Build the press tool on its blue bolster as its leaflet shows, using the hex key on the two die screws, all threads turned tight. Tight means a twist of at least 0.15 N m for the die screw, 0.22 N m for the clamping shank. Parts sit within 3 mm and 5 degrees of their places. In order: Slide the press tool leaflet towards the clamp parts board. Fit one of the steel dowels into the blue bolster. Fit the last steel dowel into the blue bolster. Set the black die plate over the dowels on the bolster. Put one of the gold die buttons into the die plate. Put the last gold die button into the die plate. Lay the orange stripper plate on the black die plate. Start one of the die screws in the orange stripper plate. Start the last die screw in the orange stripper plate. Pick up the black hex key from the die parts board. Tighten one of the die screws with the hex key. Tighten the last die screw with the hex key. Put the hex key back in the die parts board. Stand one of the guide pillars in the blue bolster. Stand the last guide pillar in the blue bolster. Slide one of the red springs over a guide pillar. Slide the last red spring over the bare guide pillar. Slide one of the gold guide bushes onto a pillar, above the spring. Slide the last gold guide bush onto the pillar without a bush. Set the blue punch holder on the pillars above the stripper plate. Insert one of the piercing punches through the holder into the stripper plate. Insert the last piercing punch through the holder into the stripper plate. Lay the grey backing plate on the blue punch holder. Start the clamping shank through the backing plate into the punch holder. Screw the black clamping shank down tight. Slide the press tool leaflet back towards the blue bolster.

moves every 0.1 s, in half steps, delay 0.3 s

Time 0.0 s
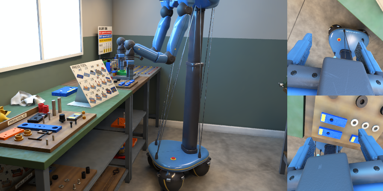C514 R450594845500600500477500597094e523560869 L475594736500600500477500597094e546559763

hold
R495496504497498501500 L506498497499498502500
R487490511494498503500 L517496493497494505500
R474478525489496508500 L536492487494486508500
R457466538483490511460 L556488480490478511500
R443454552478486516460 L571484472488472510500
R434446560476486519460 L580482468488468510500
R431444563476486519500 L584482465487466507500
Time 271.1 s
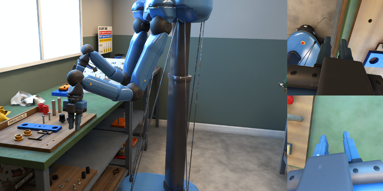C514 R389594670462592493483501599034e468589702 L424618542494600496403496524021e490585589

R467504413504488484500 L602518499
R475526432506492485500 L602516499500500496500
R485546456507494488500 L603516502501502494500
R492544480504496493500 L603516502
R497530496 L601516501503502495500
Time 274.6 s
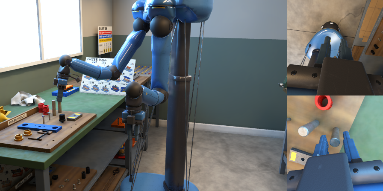C514 R376611637480598493470500595034e451576685 L489630543500600500404500528021e521593612

hold
hold
R500488500
R501472503
R498446512499502502500
R497430528
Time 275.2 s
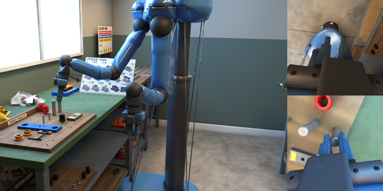C514 R376611637480598493470500595019e451576685 L489630543500600500404500528021e521593612

R491436556497502505500
R485450585495504509500
R483468602497506510500
R482480608497506510500
R482490608497506510500
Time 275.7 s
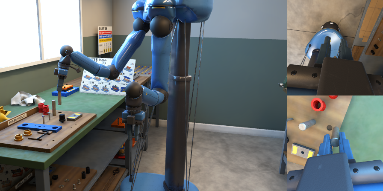C514 R375596646477597492472501596019e449576686 L489630542500600500404500528021e521593612

R481490605500506509500
R481490605501504507500
R483490606502504505500
R484490607502506505500
R483492609503506504500
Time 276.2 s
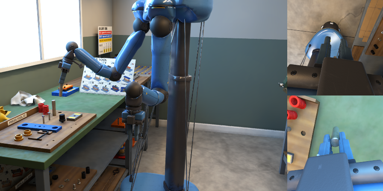C514 R370592676468594491477501597019e451581700 L489630543500600500404500528021e521593612

R483492609503506504500
R482490608504506502500
R483490606504506502500
R484490607504506500500
R486490608504506500500
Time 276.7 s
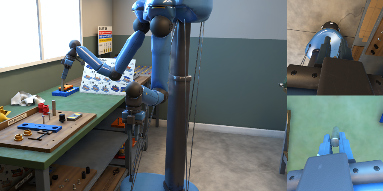C514 R365590706465593494481499598019e451582712 L489630543500600500404500528021e521593612

R485490605503506499500
R485492605502506496500
R484490607502506496500
R486490608503506495500
R487490606501506494500
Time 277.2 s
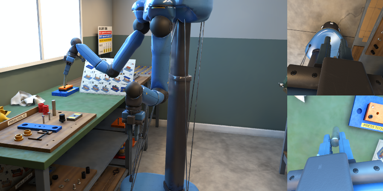C514 R360588735465594499487497599019e446579723 L489630543500600500404500528021e521593612

R487490606501506494500
R487490606499504493500
R487492606498504490500
R486500603498506490500
R486518599497506492500
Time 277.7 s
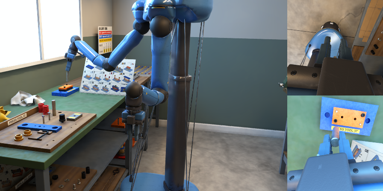C514 R356586765471596501492497600019e439571737 L489630543500600500404500528021e521593612

R488538591498506495500
R492556563499504497500
R495566536
R499554515 L501500498
R501534503500500500500
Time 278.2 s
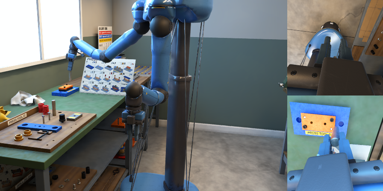C514 R353592792479598499496500600019e432557752 L489630543500600499404500528021e521593612

R499514497
hold
hold
hold
R500502500
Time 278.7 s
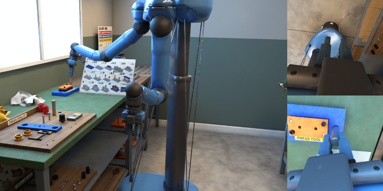C514 R352603796479598499496500600019e432556754 L489630542500600500404500528021e521593612

R500506500
R500508500
R501508498
R501504498
R501502498
hold
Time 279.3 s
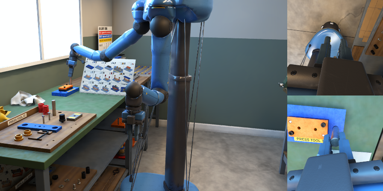C514 R352604796479598499496500600019e432556754 L489630542500600499404500528021e521593612

R500500500
R500500500
R500500500
hold
hold
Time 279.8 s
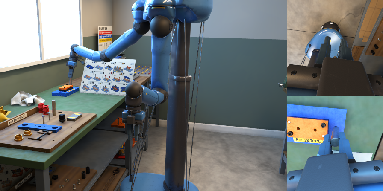C514 R352606795479598499496500600019e432556754 L489630542500600499404500528021e521593612

hold
R503504499
R503510499
R502514501
R500512500
R500508500
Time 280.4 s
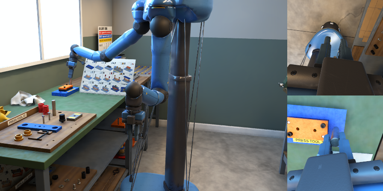C514 R352607795479598499496500600019e432556754 L489630542500600499404500528021e521593612

R500504500502500501511
hold
hold
hold
hold
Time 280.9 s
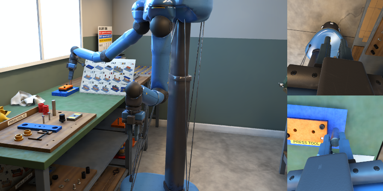C514 R352610795479598499496500600019e432557754 L489630542500600499404500528021e521593612

hold
hold
hold
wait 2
R500488500
R501472498
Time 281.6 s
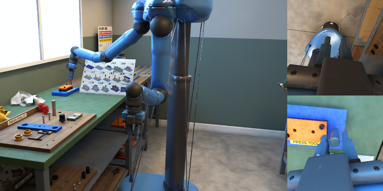C514 R352610795479598500496500600030e433557754 L489630542500600500404500528021e521593612

R501448494
R503432481
R506436449
R512450418
R514470401
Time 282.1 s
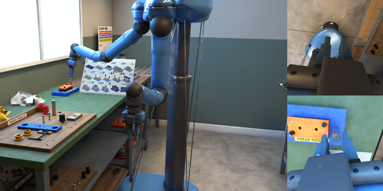C514 R352602795479598500497499600030e432557753 L489630543500600499404500528021e521593612

R511486393502500501500
R510496390503500504500
R511500393502500505504
R511500393502500505500
R512500391499500506500
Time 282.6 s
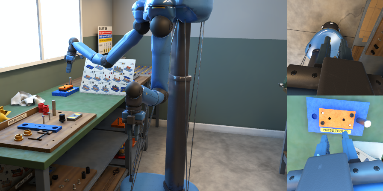C514 R355592770477597501497498600030e435566742 L489630542500600499404500528021e521593612

R511500393499500506500
R511500393499500506500
R512500391497498505500
R512500391496498503500
R511500393495500502500
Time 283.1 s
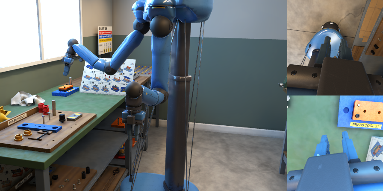C514 R358592741471596502497497600030e442576727 L489630542500600499404500528021e521593612

R511498393495500502500
R512500391495500502500
R512498391495498502500
R512498391494498499500
R512500391493500496500
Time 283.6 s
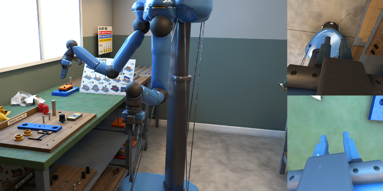C514 R361592710469595499497500600034e446580715 L489630542500600499404500528021e521593612

R513500389493500496500
R514500392493498496500
R514500392494498495500
R515498390496498491500
R516498393498498490500
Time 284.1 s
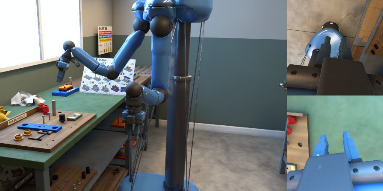C514 R364592680470595494496505600034e447579703 L489630542500600499404500528021e521593612

R516500393498500490500
R516502393500500487500
R517502394502498483500
R518508401507498479500
R518518410510500476500
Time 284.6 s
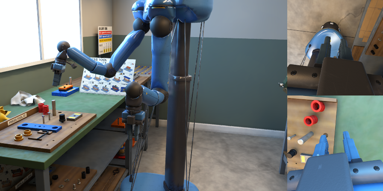C514 R368592650479597492496508600034e444573689 L489630542500600499404500528021e521593612

R515532424508500481500
R511542440507500488500
R506540467504500493500
R502530488
R501516498
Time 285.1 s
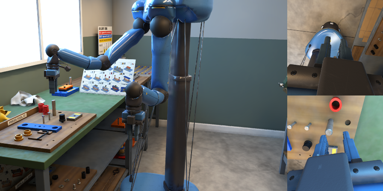C514 R373598625498600499497501600034e437559673 L489630542500600500404500528021e521593612

hold
hold
hold
R499508502
R499516502
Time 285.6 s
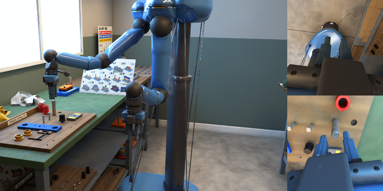C514 R373603622500600500497500600034e436556670 L489630543500600499404500528021e521593612

R501528503
R502534501
R500530500
R500518500
R500508500
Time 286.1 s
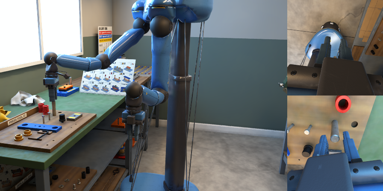C514 R373608622500600500497500600034e437557671 L489630542500600500404500528021e521593612

hold
R500500500
R500500500500500500466
hold
hold
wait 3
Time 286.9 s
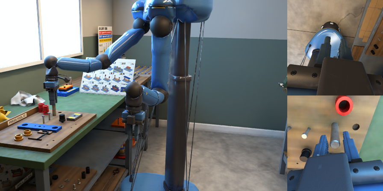C514 R373612622500600500497500600034e437557671 L489630542500600500404500528021e521593612

hold
hold
R500486500
R501470503
R501448512498500504500
R504432527495500506500
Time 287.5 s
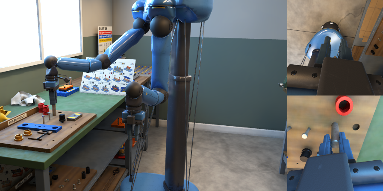C514 R373612622500600500497500600019e437557671 L489630542500600500404500528021e521593612

R508438549492500511500
R510456571489500517500
R512476590489500521500
R511486599488500523500
R504492604492500520500
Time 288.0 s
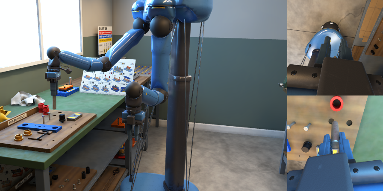C514 R374599628494600496496504600019e439563675 L489630542500600500404500528021e521593612

R496496606498500517500
R486498608501502512500
R477496608504502509500
R469496606506500505500
R463496605507500504500
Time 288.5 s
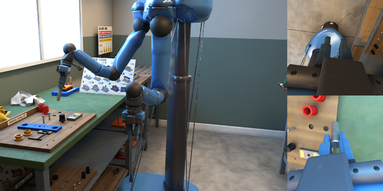C514 R375595655475596487495512599019e451579693 L489630543500600500404500528021e521593612

R459496603508502502500
R456496601507502499500
R452494599508502497500
R453496597509502496500
R455496598508500493500
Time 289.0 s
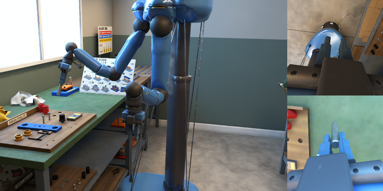C514 R367594684471595493495506600019e450581704 L489630542500600500404500528021e521593612

R459494600506500492500
R460494601505500491500
R464494603504502488500
R471494602504502484500
R476496602501500480500
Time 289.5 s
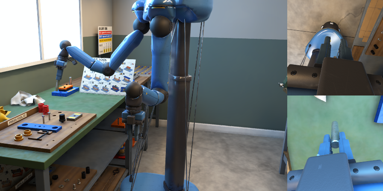C514 R354594712477597499496500600019e439574714 L489630542500600500404500528021e521593612

R477502603499500481500
R480508602499500484500
R485526585499500488500
R489542564499500493500
R495542536
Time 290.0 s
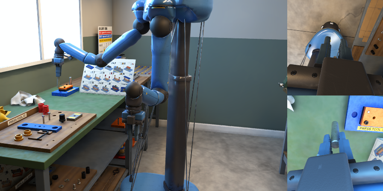C514 R346594741493600500497499600019e425560727 L489630542500600500404500528021e521593612

R498530512
R498514499
hold
hold
hold
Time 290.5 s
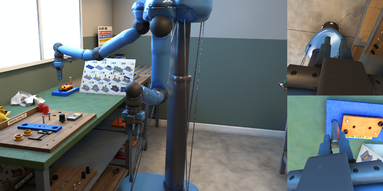C514 R343603756499600500496500600019e421552735 L489630543500600499404500528021e521593612

R500502500
R501506498
R501508498
R501508498
hold
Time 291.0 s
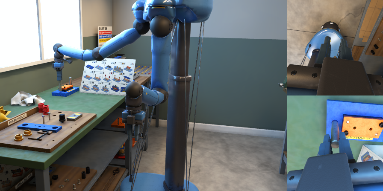C514 R343604756499600500496500600019e421552735 L489630542500600499404500528021e521593612

R502500501
R502500501
R500502500
R500502500
hold
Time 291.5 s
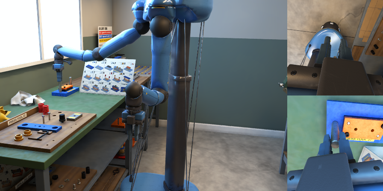C514 R343606755499600500496500600019e421552735 L489630542500600499404500528021e521593612

hold
hold
R500504500
R500512500
R501514498
